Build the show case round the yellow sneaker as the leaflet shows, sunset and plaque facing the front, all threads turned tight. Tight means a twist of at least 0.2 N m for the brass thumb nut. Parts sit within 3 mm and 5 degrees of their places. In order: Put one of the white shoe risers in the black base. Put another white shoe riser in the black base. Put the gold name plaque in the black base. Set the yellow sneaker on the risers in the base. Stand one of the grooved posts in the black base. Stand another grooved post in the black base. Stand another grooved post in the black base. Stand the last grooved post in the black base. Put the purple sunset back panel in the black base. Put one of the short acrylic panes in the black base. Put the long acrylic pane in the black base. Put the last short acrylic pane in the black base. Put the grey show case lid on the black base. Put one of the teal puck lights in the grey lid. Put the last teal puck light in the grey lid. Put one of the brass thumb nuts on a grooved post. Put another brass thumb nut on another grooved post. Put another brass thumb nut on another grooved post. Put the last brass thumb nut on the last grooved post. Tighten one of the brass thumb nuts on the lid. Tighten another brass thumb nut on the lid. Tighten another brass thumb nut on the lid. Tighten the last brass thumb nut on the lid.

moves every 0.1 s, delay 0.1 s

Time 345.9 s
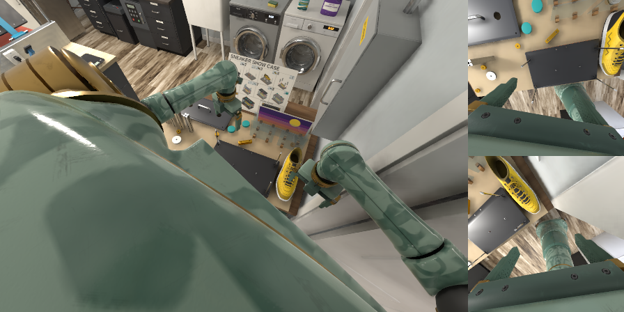C561 R557643295501600500569499427110e587586230 L492646372500600500568500427110e434592328 E546561

hold
L500499500e495492506
Le489480516
Le487472521
Le489470522
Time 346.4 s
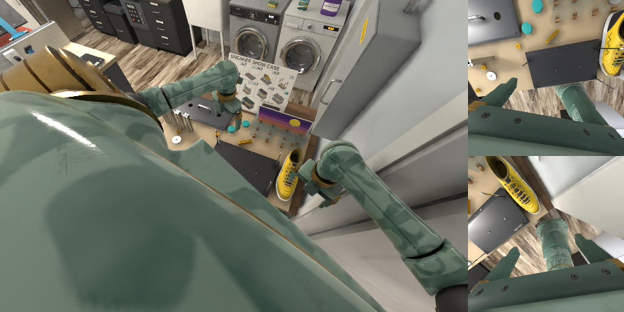C561 R557644295501600500569499427110e587586230 L492646373500600500568500427110e432588331 E546561

Le492470520
R500499499 L500499500e495472518
Le498474516
Le500476514
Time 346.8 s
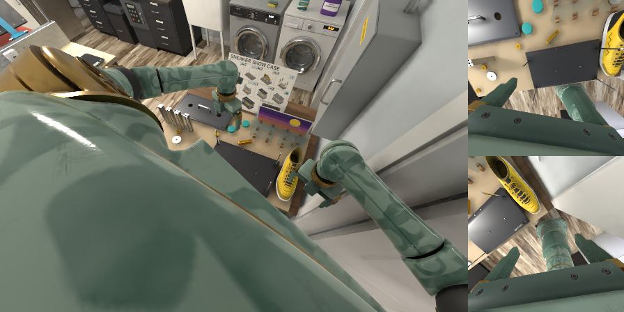C561 R557643295501600500569499427110e587586230 L492646372500600500568500427110e429576340 E546561

Le501477513
Le503479512
Le503480510
Le504481509
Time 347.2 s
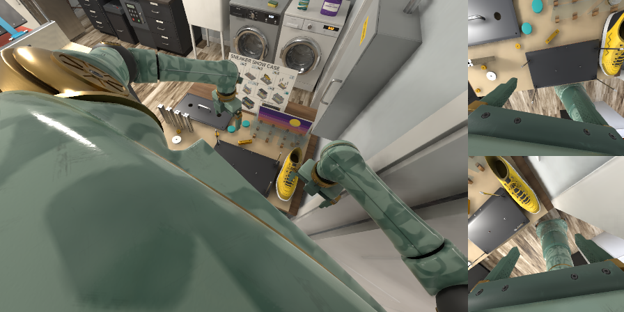C561 R557643295501600500569499427110e587586230 L492646372500600500568500427110e430564347 E546561

Le504483508
Le505483508
Le506482508
L500499500500500500500e507484507
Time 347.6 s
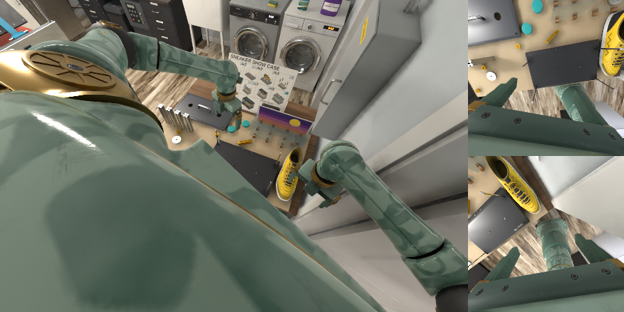C561 R557643295501600500569499427110e587586230 L492646372500600500568500427110e431558350 E546561

Le507485506
Le508485506
Le508483506
L500500499e510484506
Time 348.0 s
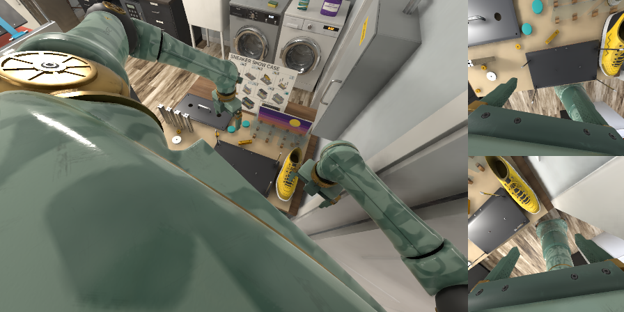C561 R557644295501600500569499427110e587586230 L492647373500600500569500427110e434552352 E546561

Le512484506
L500500499500500500500e514483506
Le513482505
L499499500e512487504
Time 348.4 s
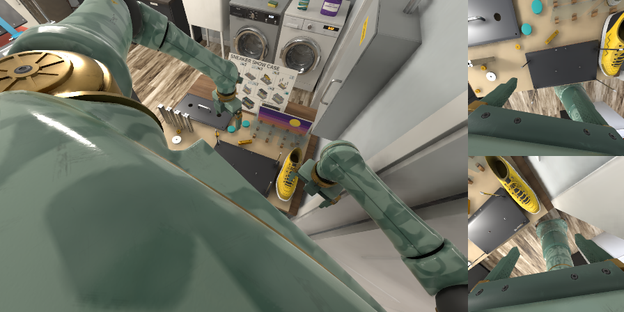C561 R557643295501600500569499427110e587586230 L492647372501600500568500427110e440544355 E546561

hold
hold
hold
B499502500
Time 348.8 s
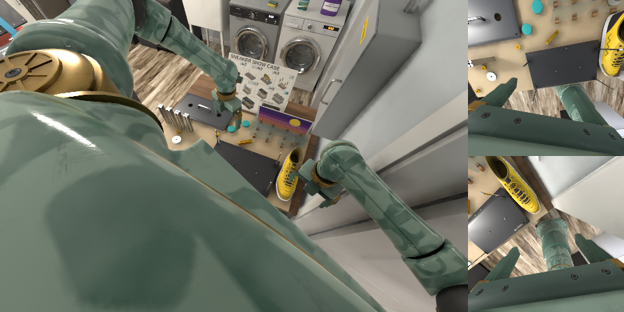C561 R557643295501600500569499427110e587586230 L492646373500600500568500427110e442540356 E546561

L500500499 B497507500
B494514500
B491520500
B489526500
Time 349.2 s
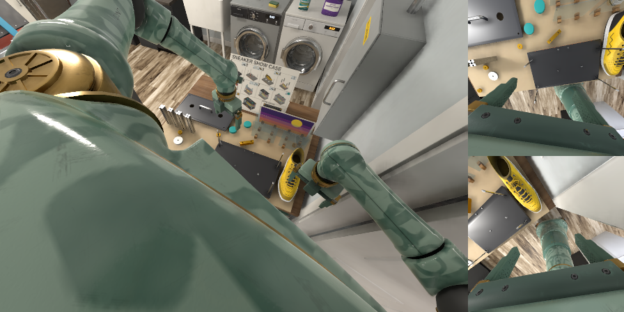C561 R556643296500600500569499427110e587586230 L491646373500600500568500427110e442540356 E546561

B488530500
B487532500
B486531499
B487529499
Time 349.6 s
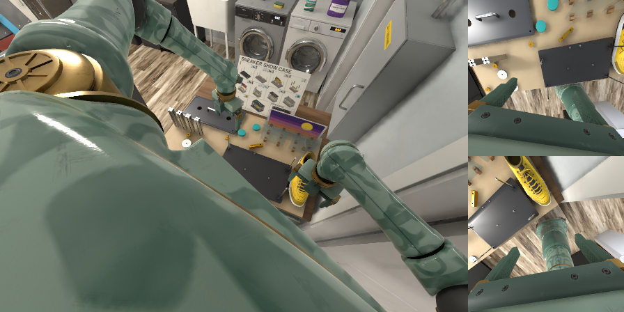C561 R557643295501600500569499427110e589586229 L492646372500600500568500427110e444540355 E546561

B489526500
B491522500
B494515500
B497508500
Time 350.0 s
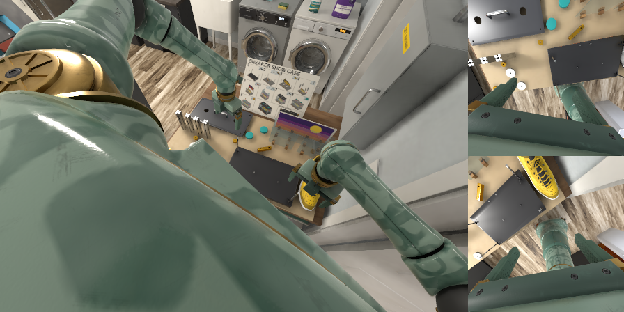C561 R557643295501600499569499427110e589586230 L492646372500600500568500427110e444540355 E546561

B499504501
B500505503
B500509507
B499514510
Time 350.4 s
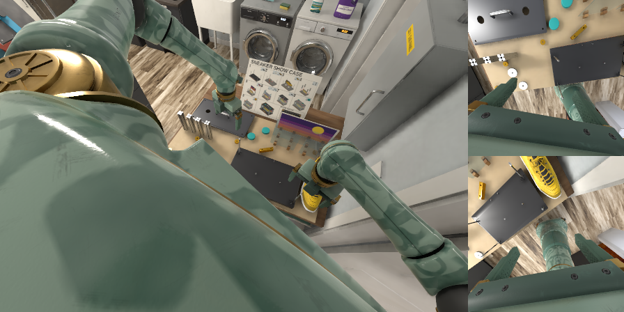C561 R556643296501600500569499427110e586586231 L491646373500600500568500427110e441541357 E546561

B499520513
B499525516
B499529519
B498532521
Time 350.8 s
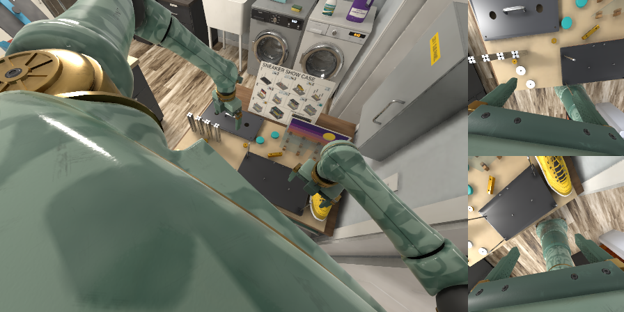C561 R557643295501600500569499427110e587586230 L492646373500600500568500427110e442540356 E546561

B498535524
B498539526
B498541527
B497543528
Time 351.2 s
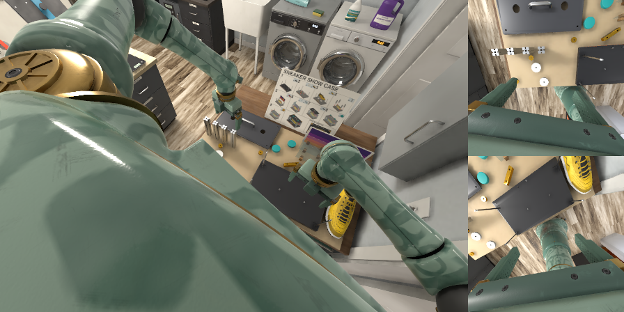C561 R556643295501600500569499427110e587586230 L491646373500600500568500427110e442540356 E546561

B497544529
B497545529
B497545530
B497544529
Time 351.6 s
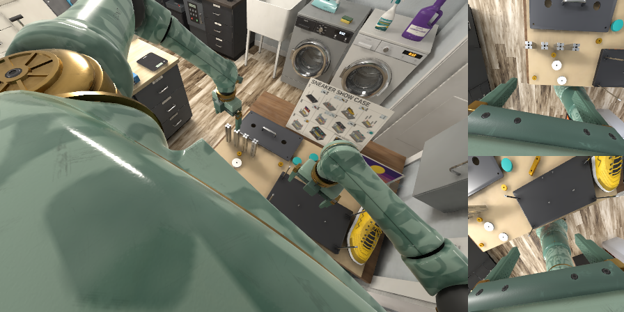C561 R557643295501600500569499427110e589586227 L492646372500600500568500427110e445540355 E546561

B498543529
B498542528
B498540526
B498537524
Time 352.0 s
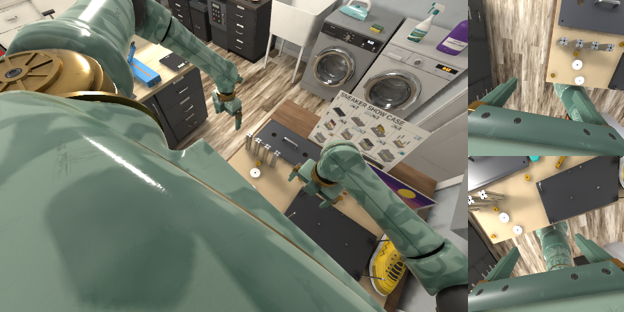C561 R557643295501600499569499427110e589586227 L492646372500600500568500427110e445540355 E546561

B498534523
B498530520
B499526517
B499522515
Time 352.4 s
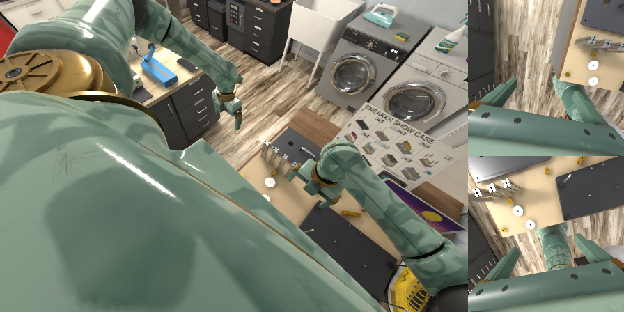C561 R557643295501600499569499427110e588586230 L492646372500600500568500427110e443540356 E546561

B499518512
B499513508
B500508505
hold
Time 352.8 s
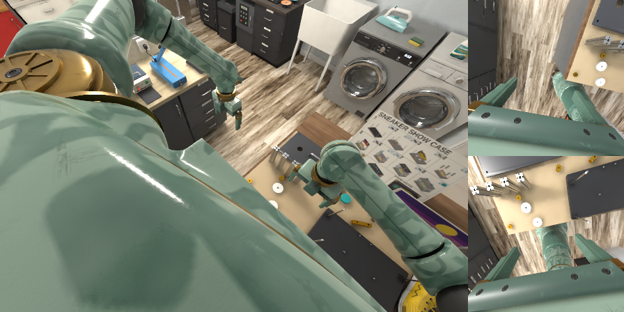C561 R557643295501600499569499427110e588586230 L492646372500600500568500427110e443540356 E546561

hold
hold
hold
R499499500
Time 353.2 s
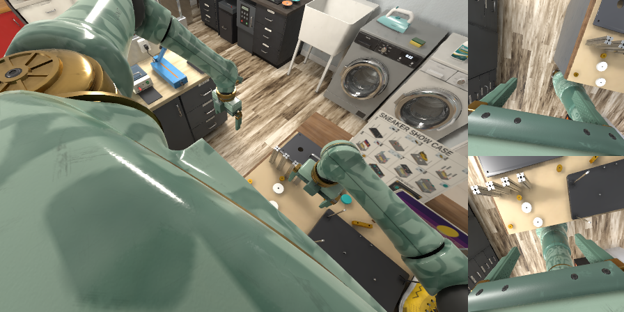C561 R556643295501600500569499427110e587586230 L491646373500600500568500427110e442540356 E546561

hold
Re502503501 Le497502500
hold
Re503504501 L500498499e495504499
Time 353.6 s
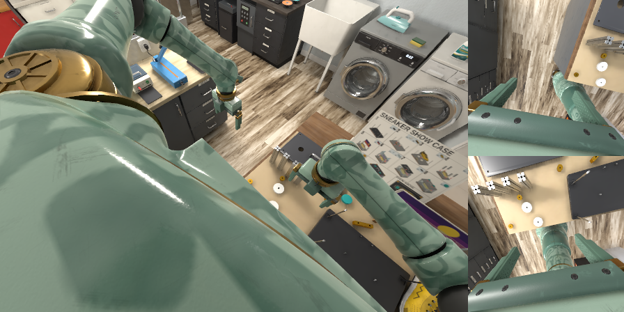C561 R557642295501600499569499427110e588585230 L492645372500600500568500427110e442539356 E546561

Re503504502 Le495504499
Re503506502 Le495506499
Re504505502 Le495506499
Re504505503 Le495507499
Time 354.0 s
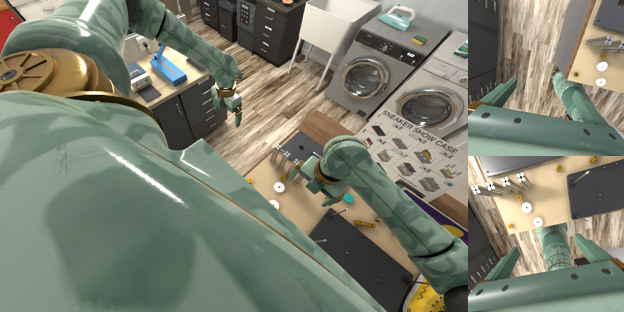C561 R557638295501600500569499427110e589583231 L491641372500600500568500427110e440538356 E546561

R500499499e504506503 Le494507499
Re505507503 Le494508498
Re505507504 Le493509498
Re505506504 Le493511498
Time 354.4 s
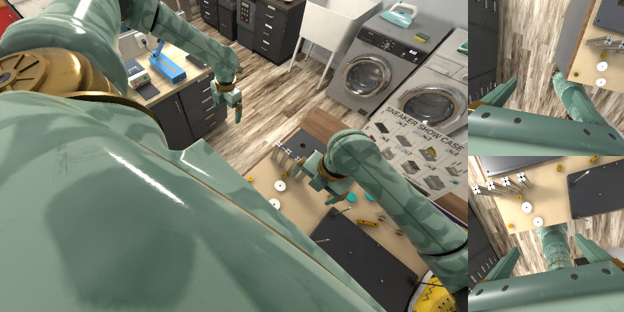C561 R556631295501600500569499427110e591580232 L491634372500600500568500427110e436535355 E546561

Re505506504 Le492511498
Re506507505 Le493512498
Re506507505 Le492513497
Re506506505 Le492514497
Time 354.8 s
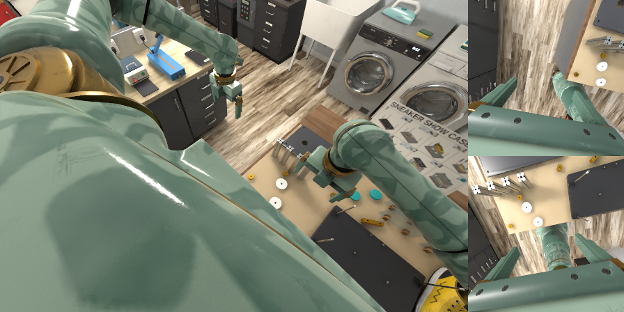C561 R556623295501600500569499427110e594575234 L491627372500600500568500427110e433533353 E546561

Re506506505 Le493514497
R500500499e506506505 Le493515497
Re506505505 Le493515497
Re506504505 L501499499e494515497
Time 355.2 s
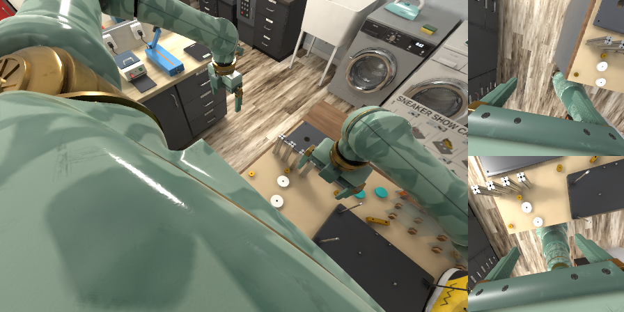C561 R556616295501600500569499427110e596570235 L491619372500600500568500427110e430530352 E546561

Re505504506 Le494516497
Re505504505 Le494516497
Re505504505 Le495515498
R500500499e505504505 Le495516498
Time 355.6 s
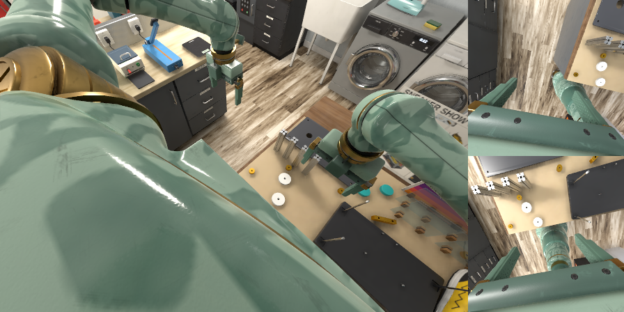C561 R556607295501600500568500427110e598563237 L491610372500600500568500427110e427528351 E546561

Re505504505 Le495518498
Re504504505 Le495518498
Re504503505 Le496517498
Re504503505 Le496517498
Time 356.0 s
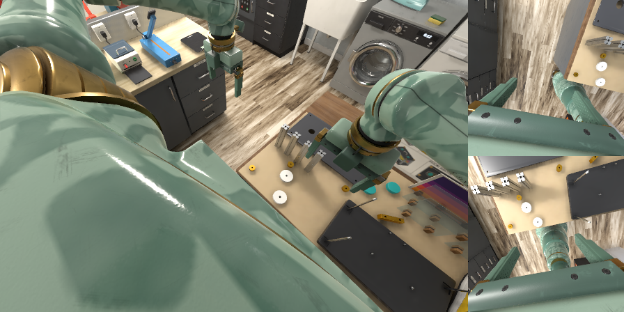C561 R555598294501600500568500427110e600556238 L490601371500600500568500427110e424527349 E546561

Re503503505 Le497519499
Re503502504 Le497517499
R500500499499500500500e503502504 Le498515499
Re503503504 Le498517499
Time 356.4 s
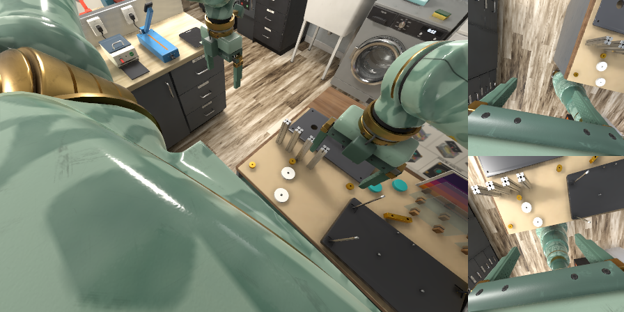C561 R555589294501600500569500427110e601548239 L490592371500600500568500427110e422526348 E546561

Re503503504 Le498518499
Re503503504 Le499518500
Re502503503 Le500519500
Re502503503 Le500517500
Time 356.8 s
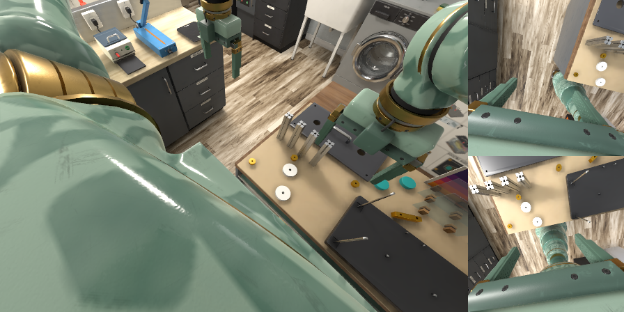C561 R554579293500600499569499427110e601540240 L489582370500600501568500427110e420524347 E546561

R501500500e502503503 L500500499e500516500
Re502503503 L500500499499500500500e501517501
Re501503503 Le501517501
Re501503502 L500500500e501516501
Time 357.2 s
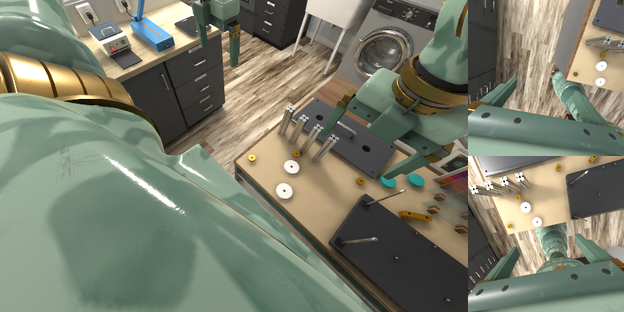C561 R553570291501600499568499427110e601532240 L487573368501600500568499427110e418522346 E546561

R499500499e501502502 Le501514501
Re501503502 Le502513501
R500501499e500503502 Le502513501
Re500503502 Le502511501
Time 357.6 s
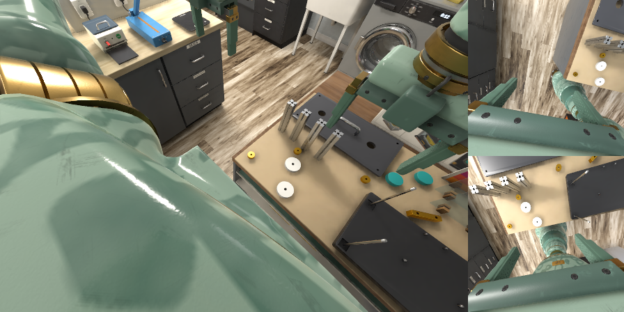C561 R551562290500600500568499427110e600525240 L486565367500600500568499427110e418520345 E546561

Re500502501 Le502509501
Re500502501 Le502508501
R500501500500500499500e500502501 Le501508500
Re500502501
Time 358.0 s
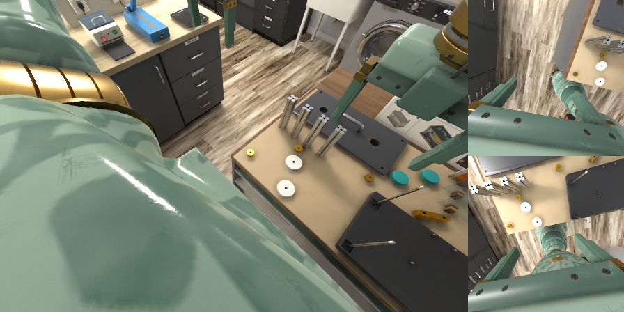C561 R550556289500600500569499427110e599520239 L485560366500600500568500427110e417519344 E546561

Re500502501 L500501500e501506501
Re500501500 Le501505501
hold
Re500502500 Le501503500
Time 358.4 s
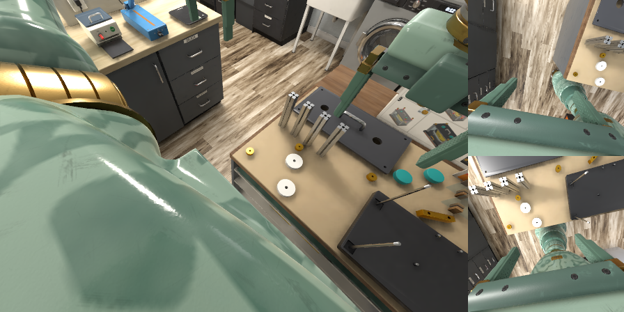C561 R549553288501600499569499427110e598517239 L484556365500600500568500427110e417519343 E546561

hold
hold
hold
hold
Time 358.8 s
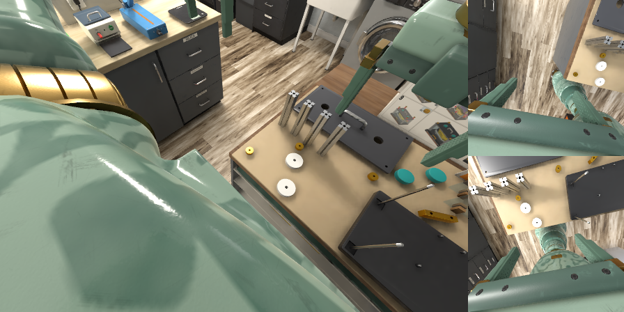C561 R549552288501600500569499427110e597516238 L484555365500600500568500427110e417518343 E546561

hold
hold
E493499
E473495
E443489
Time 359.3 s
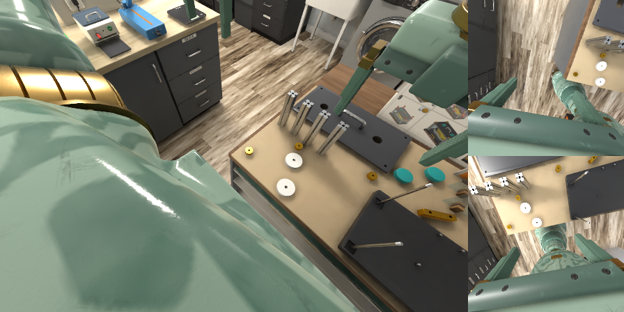C561 R547552290501600500571499429110e597516242 L479555365500600500571500429110e413518340 E544561

E411482
E382477
E362473
E351471
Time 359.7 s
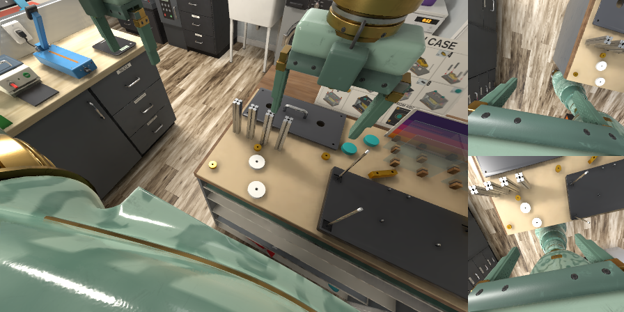C557 R523553303501600500592499460110e588518276 L433556348500600500592500460110e380519301 E523556

E352471
E364474
E386478
E417484
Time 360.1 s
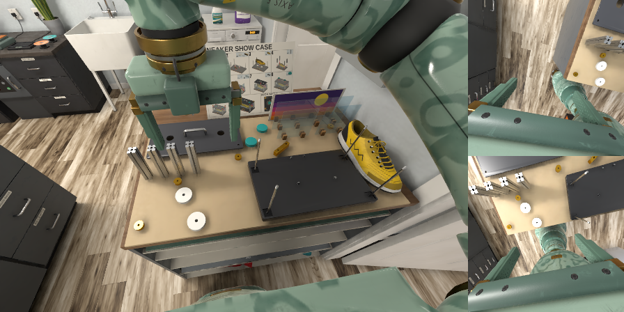C550 R477556303501600501598499521110e545520319 L378559287500600500598500521110e362521218 E487550

E452491
hold
hold
hold
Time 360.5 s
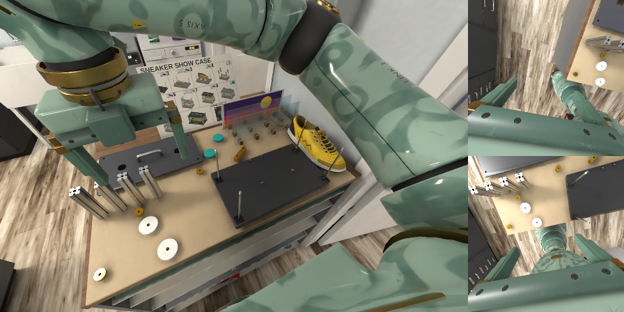C547 R462556296501600501591499542110e524521327 L369559259500600500591500542110e369522188 E475547

hold
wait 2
B501502500
B505508500
B510518501
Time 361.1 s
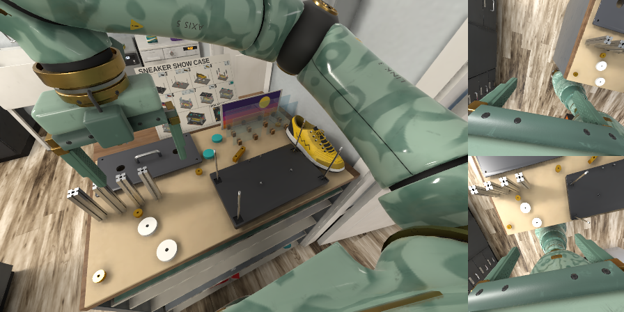C547 R462556296501600501590499543110e523521327 L368559258500600500590500543110e367522188 E474547

B515526501
B516527500
B512520500
B505509500
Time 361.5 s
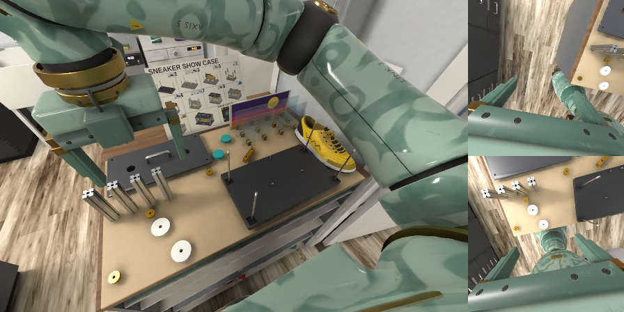C547 R462557296501600501590499543110e525521327 L369560258501600500590499543110e370522188 E474547

hold
hold
hold
hold
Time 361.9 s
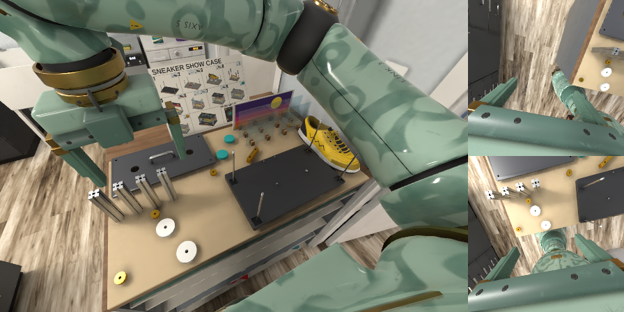C547 R462556296501600501590499543110e523521327 L368559258500600500590500543110e368522188 E474547

hold
hold
hold
hold
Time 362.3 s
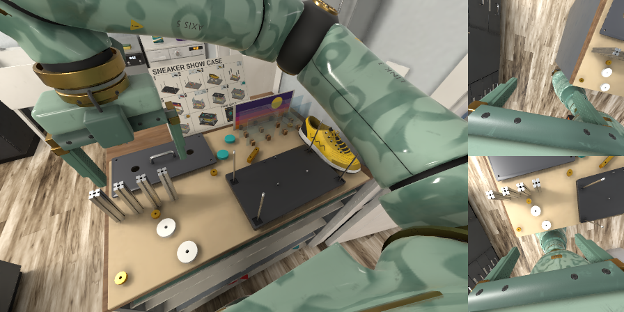C547 R462556296501600501590499543110e524521327 L368560258500600500590500543110e369522188 E474547

hold
R499504500500501500462
R498510500500503500500e500503501
R496520502500505500500e501505501
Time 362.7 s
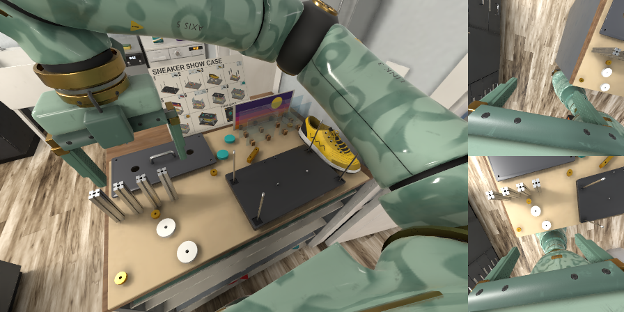C547 R462557296501600501591499542110e524521327 L368560258500600500590500543110e369522188 E474547

R493529503500507500500e498516503
R491538504500510500500
R489544504500512501500
R489546505500512501500e495536502
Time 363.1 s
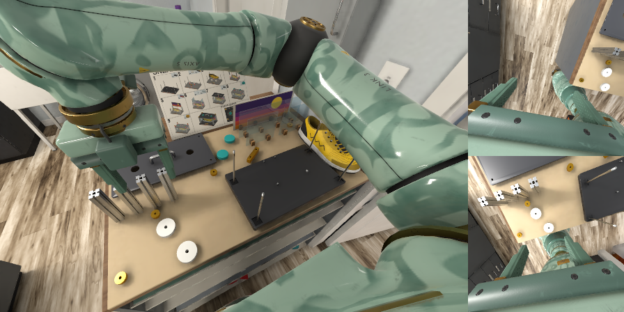C547 R459569298501600501595498532072e522527328 L368559258500600500590500543110e369522188 E474547

R489547505500512501500e494537500
R488547504500513501500e495536498
R488547504500513501500e495535496
R488547505500512501500e495535494
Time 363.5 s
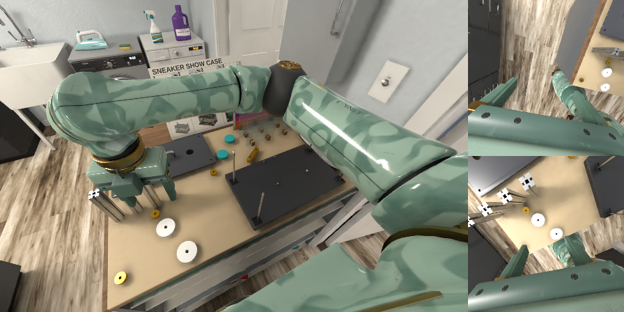C547 R454590300501600500599499514072e519543328 L368559258500600500590500543110e369522188 E474547

R489547505500512501500e496534493
R490543504500512501500e496531492
R492539504500510501500e497528492
R494533503500508501500e497523492
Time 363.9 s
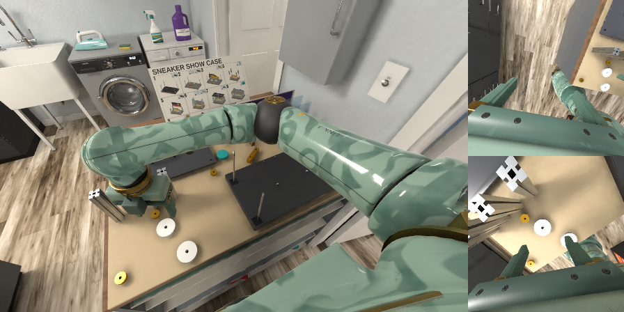C547 R449611302501600500600499495072e517557325 L368560258500600500590500543110e369522188 E474547

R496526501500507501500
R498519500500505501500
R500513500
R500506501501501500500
